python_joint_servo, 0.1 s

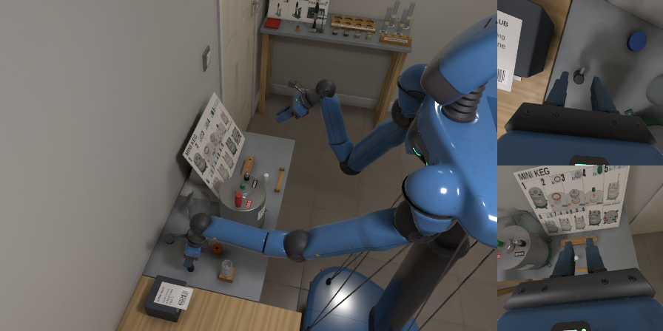R joints 30 16 137 24 -111 165, 510 -364 337, 71 4 -71, 5 -100 -1, 24. L joints -3 41 51 -4 -77 -167, 725 193 83, 26 5 -96, 17 -99 0, 42. Torso joints 706. Base. Camera 375 863 1355, 14 -67 -73, -97 -23 2
right.servo_j([0.523, 0.273, 2.388, 0.426, -1.932, 2.879])
right.gripper.move(0.024)
left.servo_j([-0.056, 0.723, 0.890, -0.062, -1.349, -2.911])
left.gripper.move(0.042)
torso.move(0.706)
base.move(0.000, 0.000, 0.000)

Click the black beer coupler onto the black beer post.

right.servo_j([0.523, 0.270, 2.386, 0.424, -1.928, 2.878])
left.servo_j([-0.056, 0.723, 0.884, -0.062, -1.344, -2.910])
